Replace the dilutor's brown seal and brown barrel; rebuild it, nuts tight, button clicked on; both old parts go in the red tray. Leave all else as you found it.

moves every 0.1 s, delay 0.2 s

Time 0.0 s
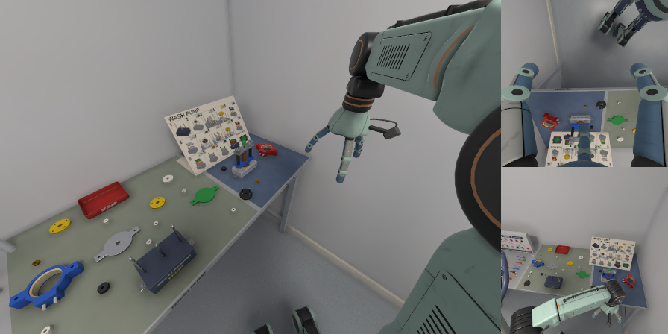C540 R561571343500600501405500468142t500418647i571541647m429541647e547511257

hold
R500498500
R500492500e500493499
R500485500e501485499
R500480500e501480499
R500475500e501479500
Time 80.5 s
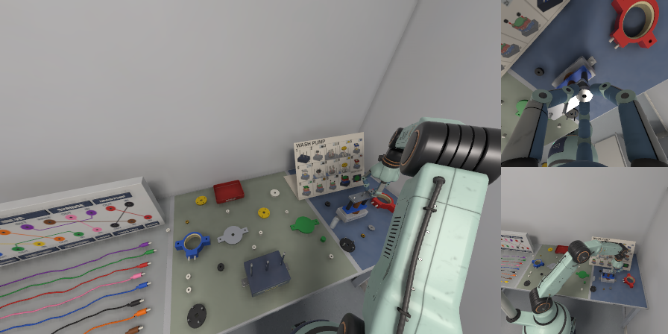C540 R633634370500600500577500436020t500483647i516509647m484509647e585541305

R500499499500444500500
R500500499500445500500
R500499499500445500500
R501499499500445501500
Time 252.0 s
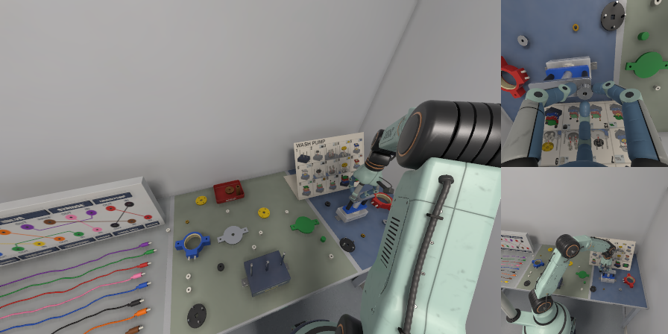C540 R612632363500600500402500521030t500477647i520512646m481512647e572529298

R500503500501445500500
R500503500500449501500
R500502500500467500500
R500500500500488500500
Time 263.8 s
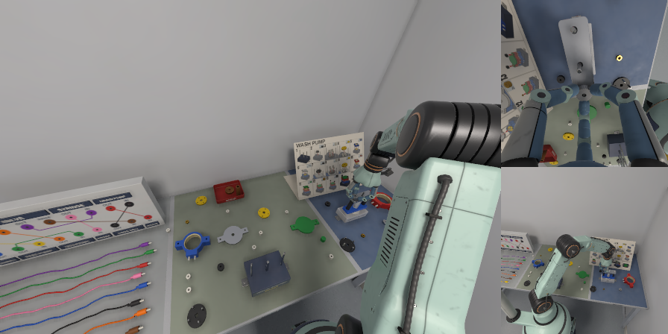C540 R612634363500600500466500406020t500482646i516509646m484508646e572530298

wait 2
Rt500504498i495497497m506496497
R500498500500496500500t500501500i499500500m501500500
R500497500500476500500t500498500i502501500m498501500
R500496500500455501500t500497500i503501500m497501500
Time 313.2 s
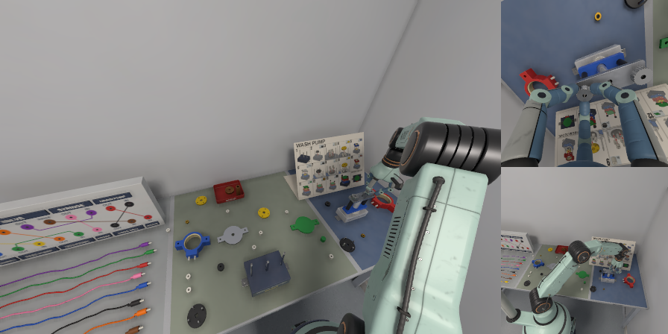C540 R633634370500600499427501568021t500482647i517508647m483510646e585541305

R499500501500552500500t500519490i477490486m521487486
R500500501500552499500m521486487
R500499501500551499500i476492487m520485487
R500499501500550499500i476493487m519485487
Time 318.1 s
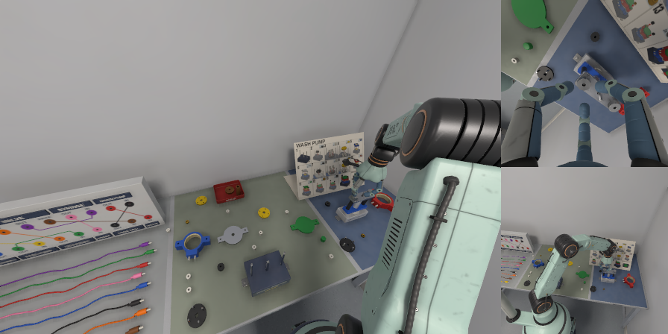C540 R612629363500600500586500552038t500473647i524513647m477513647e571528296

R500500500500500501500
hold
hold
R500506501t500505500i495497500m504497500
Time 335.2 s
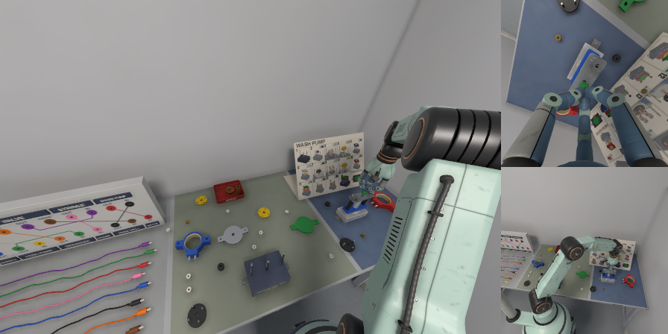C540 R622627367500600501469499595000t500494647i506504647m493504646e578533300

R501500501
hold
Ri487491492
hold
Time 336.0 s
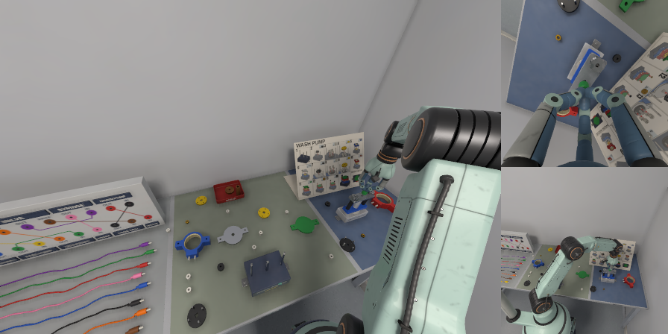C540 R622626367500600500469500595000t500495647i505505647m493504646e577532299

R510468470t500470500i531517500m470517501
R513474461t500468500m473516501
R514481457
R514488455
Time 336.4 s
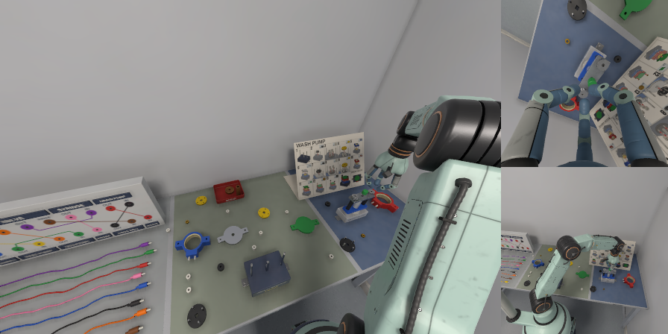C540 R625613358500600501469499595042t500472647i525514647m474515647e575525290

R513495458
R510503468
R506508482
R502506493
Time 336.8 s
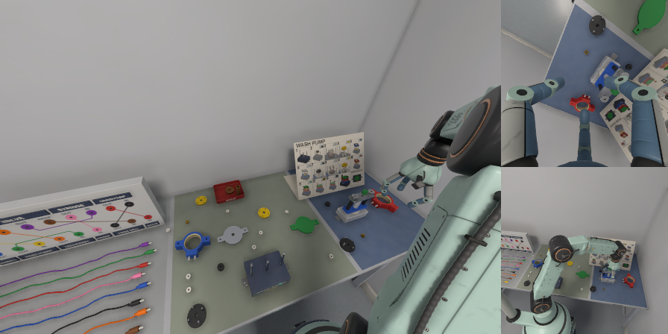C540 R631609339500600501469499595069t500457646i537521647m463522647e573519281

R500502498
hold
hold
hold
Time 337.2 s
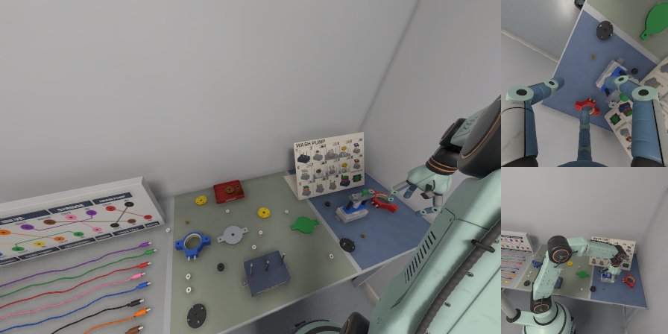C540 R632611336500600500469500595070t500457646i537521647m463522647e573519280

hold
hold
hold
hold
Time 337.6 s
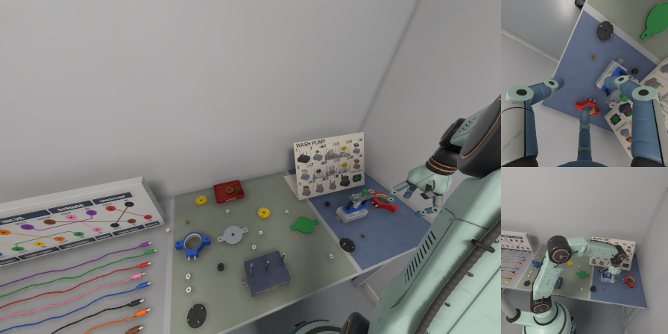C540 R632611336500600500469500595070t500457646i537521647m463522646e573519280

hold
hold
hold
hold
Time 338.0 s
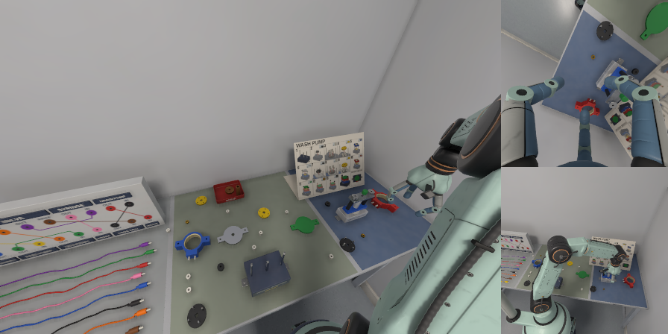C540 R632611336500600500469500595070t500457646i537521647m463522646e573519280

done
